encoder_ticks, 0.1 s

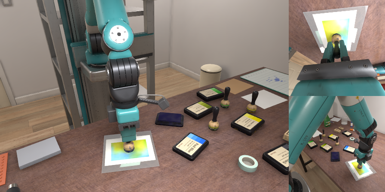R joints 12 36 114 0 30 -85, 642 -187 58, 0 0 -100, 96 -29 0, 18. Torso joints 693. Camera 1063 -362 425, -77 42 -48, 50 87 -3
2182,2453,3347,2050,2392,1078,18,693

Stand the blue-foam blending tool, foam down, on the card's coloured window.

2182,2454,3348,2050,2390,1078,46,693
